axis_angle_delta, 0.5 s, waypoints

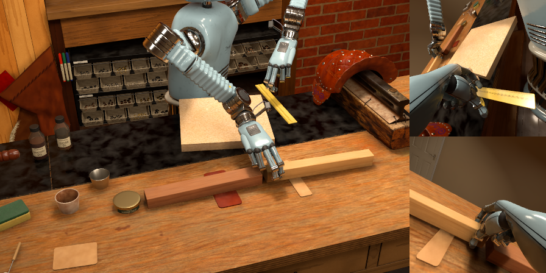R 533 -469 955, 28 0 -96, 68 -71 20, 35, tips 16 64 127, 25 116 128, 6 115 127, -10 64 58, -22 63 51. L 339 21 985, 0 27 -96, -1 96 27, 57, tips 16 -53 128, 26 -126 128, 7 -125 127, -9 -63 71, -21 -61 63. Camera 1021 -1710 1927, -42 73 -54, 87 48 -3

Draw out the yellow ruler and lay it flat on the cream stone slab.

right position: 0.0 0.0 0.0; gripper: 2.0; thumb: 0.0 0.4 0.0; index: 0.0 -0.4 0.0; middle: 0.0 -0.5 -0.1; ring: 0.0 0.1 0.0; little: 0.1 0.0 0.0
left position: -1.6 0.1 -0.3; rotation: -0.50 0.09 -0.86 21.6; gripper: 5.6; thumb: 0.0 0.0 0.0; index: 0.0 -0.1 0.0; middle: 0.0 0.0 0.0; ring: 0.0 -0.1 0.0; little: 0.1 0.0 0.0
